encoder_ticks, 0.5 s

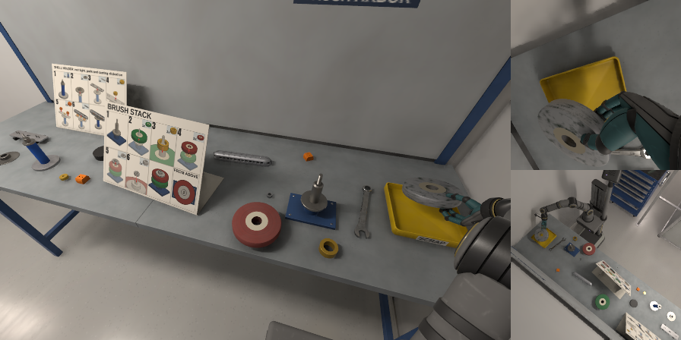R joints 22 35 -24 81 55 62 88, 567 -240 118, 87 42 -28, -25 -12 -96, 22, tips 13 22 104, 17 56 105, 4 57 105. Torso joints 526. Base. Head 16 43. Camera 20 180 625, 71 20 -68, 27 -96 0
2301,2449,1779,2966,2678,2752,3054,22,13,22,104,17,56,105,4,57,105,526,0,0,2048,2225,2535

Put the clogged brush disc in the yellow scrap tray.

2295,2506,1783,2991,2726,2699,2991,8,15,45,96,17,40,100,3,48,102,526,0,0,2048,2224,2535
